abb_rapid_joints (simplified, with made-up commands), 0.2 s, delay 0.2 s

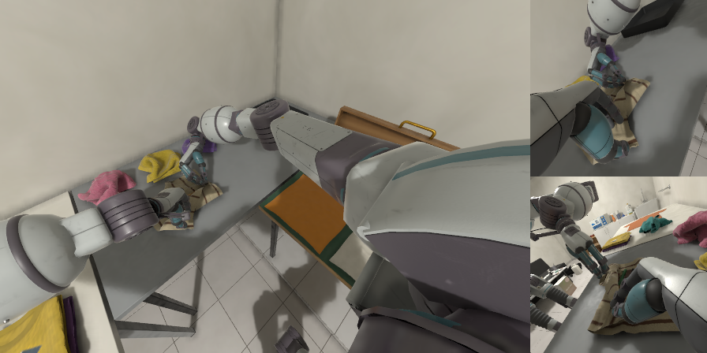R joints 99 27 -100 39 147 -105 -57, 710 -212 848, -83 6 -56, 7 100 1, 0, tips 22 54 153, 31 65 155, 4 61 155. L joints 107 33 -103 122 39 -62 69, 594 -72 867, 1 0 -100, -83 56 -1, 35, tips 21 -30 153, 30 -85 155, 6 -87 154. Torso joints 452. Base. Head -45 48. Camera 186 -56 1407, 47 -47 -74, -71 -71 0
T_ROB_R: MoveAbsJ [99.4,26.8,-100.4,39.1,147.1,-104.8,-57.5], v10, fine, tool0;
T_ROB_R: g_MoveTo 0.0;
T_ROB_R: Set_thumb [21.7,53.9,153.2];
T_ROB_R: Set_index [31.2,64.8,154.9];
T_ROB_R: Set_middle [4.3,61.1,155.3];
T_ROB_L: MoveAbsJ [107.0,33.0,-102.9,121.8,38.6,-61.7,69.2], v10, fine, tool0;
T_ROB_L: g_MoveTo 35.1;
T_ROB_L: Set_thumb [21.3,-30.5,153.1];
T_ROB_L: Set_index [30.0,-85.4,154.6];
T_ROB_L: Set_middle [5.6,-86.5,154.4];
Set_torso [451.9];
Set_base [0.0,0.0,0.0];
Set_head [-44.9,48.1];

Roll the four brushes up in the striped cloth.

T_ROB_R: MoveAbsJ [99.3,26.7,-100.4,38.8,147.1,-104.9,-57.6], v10, fine, tool0;
T_ROB_R: g_MoveTo 0.6;
T_ROB_R: Set_thumb [23.7,77.2,143.7];
T_ROB_R: Set_index [28.5,48.9,147.8];
T_ROB_R: Set_middle [6.2,52.8,150.5];
T_ROB_L: MoveAbsJ [106.5,33.3,-105.5,119.1,39.3,-53.5,60.9], v80, fine, tool0;
T_ROB_L: g_MoveTo 29.5;
T_ROB_L: Set_thumb [21.3,-31.0,153.1];
T_ROB_L: Set_index [30.0,-83.3,154.7];
T_ROB_L: Set_middle [5.7,-84.7,154.4];
Set_torso [452.9];
Set_base [-0.1,0.0,0.0];
